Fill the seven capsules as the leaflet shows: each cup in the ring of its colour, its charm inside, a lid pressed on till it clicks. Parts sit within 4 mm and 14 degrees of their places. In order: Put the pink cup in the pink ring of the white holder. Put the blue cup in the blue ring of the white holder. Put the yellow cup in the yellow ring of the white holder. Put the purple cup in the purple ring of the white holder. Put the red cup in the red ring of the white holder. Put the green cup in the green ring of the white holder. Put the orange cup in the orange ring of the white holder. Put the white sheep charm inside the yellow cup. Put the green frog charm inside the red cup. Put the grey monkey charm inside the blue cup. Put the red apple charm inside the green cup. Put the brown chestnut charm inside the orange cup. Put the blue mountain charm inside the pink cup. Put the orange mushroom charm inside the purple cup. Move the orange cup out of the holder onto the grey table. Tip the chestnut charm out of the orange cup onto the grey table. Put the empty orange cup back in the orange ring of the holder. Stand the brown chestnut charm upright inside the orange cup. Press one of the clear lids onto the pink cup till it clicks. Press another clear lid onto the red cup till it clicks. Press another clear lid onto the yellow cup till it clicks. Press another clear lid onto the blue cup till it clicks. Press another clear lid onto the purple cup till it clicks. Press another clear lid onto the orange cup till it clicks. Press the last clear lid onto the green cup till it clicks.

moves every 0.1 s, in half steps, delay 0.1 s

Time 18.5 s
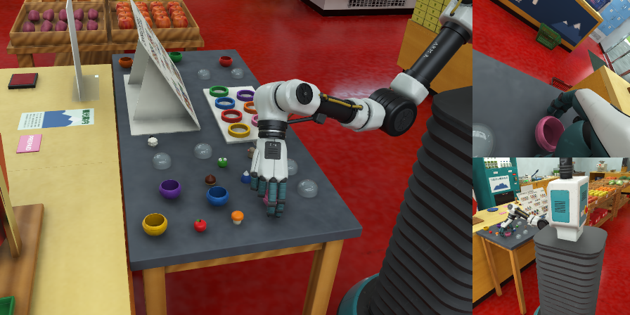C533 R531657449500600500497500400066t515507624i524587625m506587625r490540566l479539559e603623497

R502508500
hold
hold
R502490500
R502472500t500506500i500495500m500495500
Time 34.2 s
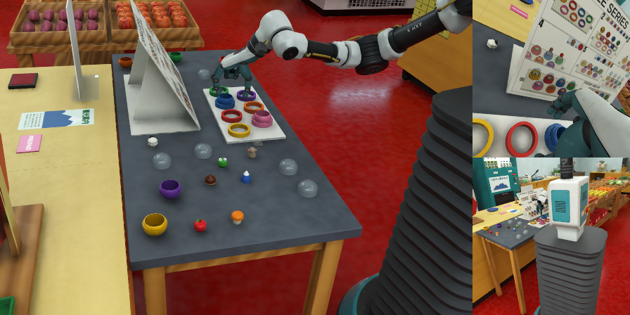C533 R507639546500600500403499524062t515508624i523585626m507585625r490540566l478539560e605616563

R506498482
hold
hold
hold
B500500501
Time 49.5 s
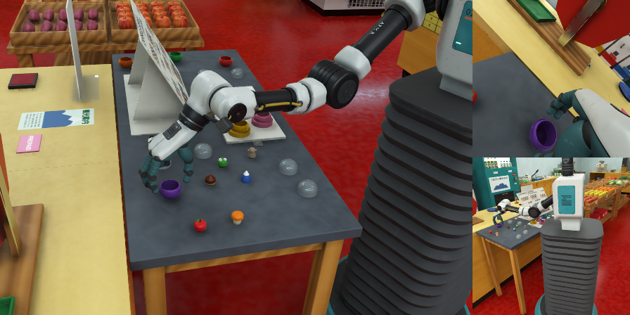C533 R473652453500600500412500452061t515509625i524585626m507585625r490540566l479539560e566608501

Ri500495500m500495500
Rt500504500i500495500m500495500
R504496500t500504500i500495500m500495500
Rt500504500i500494500m500495500
Rt500504500i500494500m500495500
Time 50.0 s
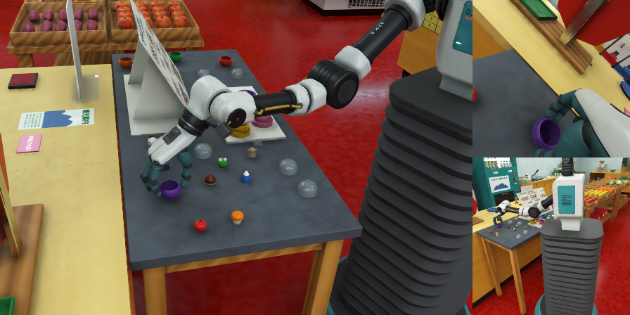C533 R473654453500600500412500452046t515515625i524576626m507577625r490540566l479539560e566608501

Rt500503500i500499500m500499500
R504484500502496500500t501509499i499497499m500498499r500501498l500500498
R504464500502488500500t501515498i499495499m500496499r500500497
R514446506500478500500t501515497i499493498m499494498r500500497l501500497
R536438517500470500500t501515497i499491498m499492498r500500497
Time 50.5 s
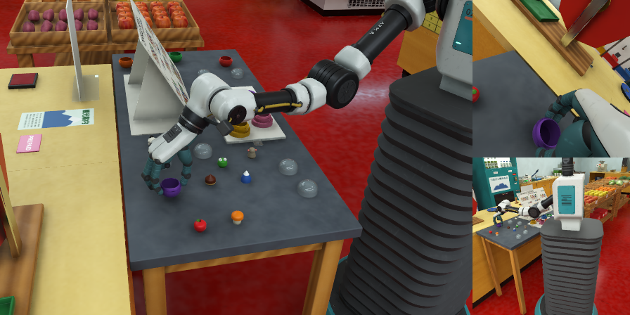C533 R473650453500600500415500448043t515517624i524575625m507576625r490540564l479539558e565608502

R564444529500464500500m500491498r500500497l501500498
R583454539500462500500i499491499r500500497l500500498
R593468543500462498500m500493499r500500497l500500498
R593478541500462498500
R591484539502460498500t501515498r500501497l500501498
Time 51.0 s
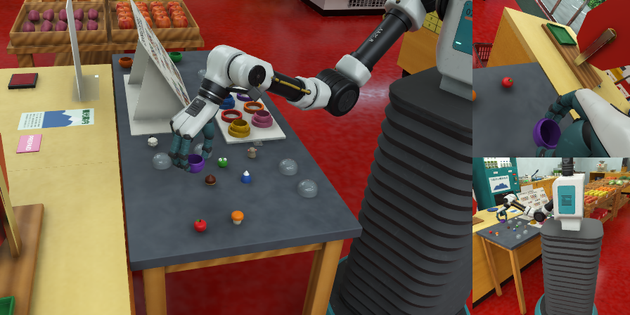C533 R491639462499600500435499424041t515517624i524573625m506574625r490540560l479540554e572621514

R591490539502460498500
R591494541500462498500
R593496543500462498500r499501499l500501498
R591496541500464496500
R589498539502464496500
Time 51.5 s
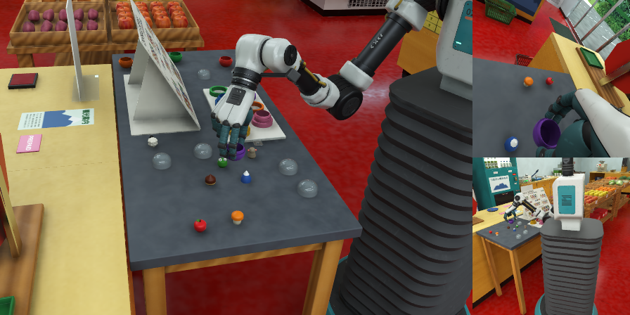C533 R513637472499600500463500407041t515518624i523573625m506574625r490541557l478541552e580630531

R576498533502470498500m500493498r500501499
R558498525500478498500
R536498515500486498500
R518498506
hold
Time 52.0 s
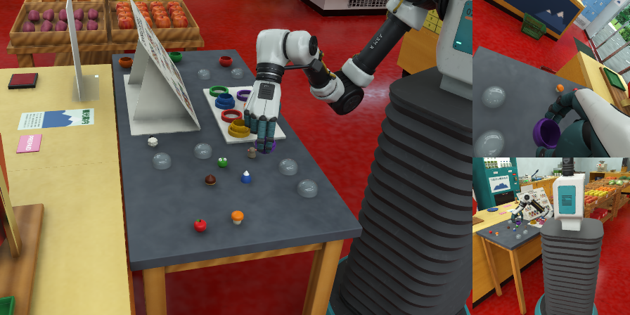C533 R528637479499600501483501401041t515517624i523573625m506574625r490542556l478541551e583632542

hold
hold
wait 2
B499497499
B496492497
B493487494
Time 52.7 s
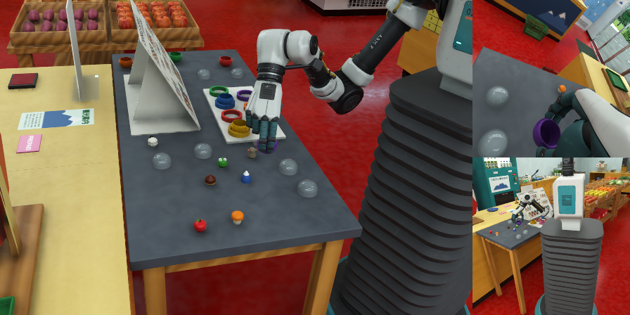C533 R528637479500600501483501401041t515517624i523573625m506574625r490542556l478541551e582632544

B490481492
B487476490
B485471488
B483467486
B481464485
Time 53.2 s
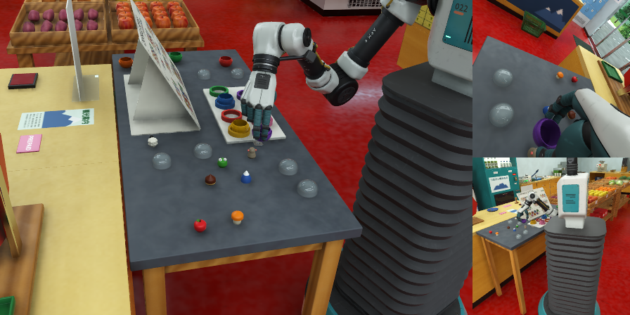C533 R524637498500600501479501402041t515517624i523573625m506574625r490542556l478541551e581632562

B479461484
B478459483
B478458482
B477457481
B477457482
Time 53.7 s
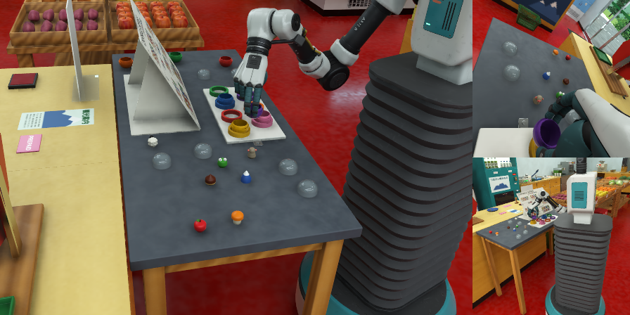C533 R520637530500600501473501404041t515517624i523573625m506574625r490542556l478541551e581632590

B478458482
B479460483
B480461484
B481465485
B483469487
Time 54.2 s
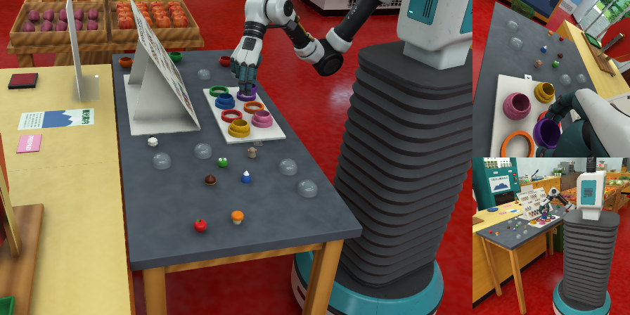C533 R518637562500600501467501406041t515517624i523573625m506574625r490542556l478541551e583632617

B486473489
B489478491
B491483492
B494488495
B497494498
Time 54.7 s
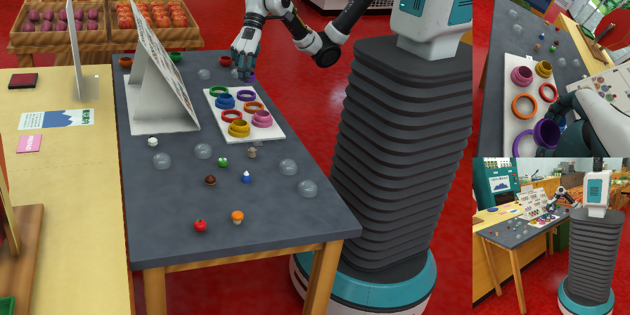C533 R518637580500600501464501407041t515517624i523573625m506574625r490542556l478541551e585632631

hold
hold
hold
hold
hold
